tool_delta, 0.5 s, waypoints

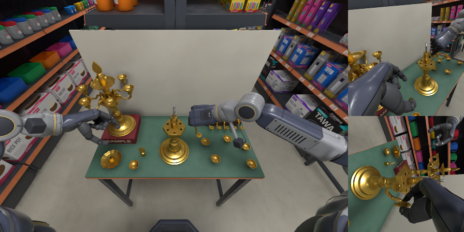R 88 448 380, -7 82 57, -99 0 -12, 0, tips 15 37 124, 17 58 126, 7 45 63, -10 43 56, -22 42 51. L -211 381 274, 52 85 -6, -40 18 -90, 32, tips 15 -14 124, 15 -79 125, 6 -43 74, -10 -40 66, -21 -39 59. Base. Head 0 47. Camera 673, 0 73 68, 100 0 0

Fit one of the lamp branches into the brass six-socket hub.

R515569451501503500501t504530486i505470485m500500500r500500500l500500500 L500500500500500500501t500500500i500500500m500500500l500500499 B500500500
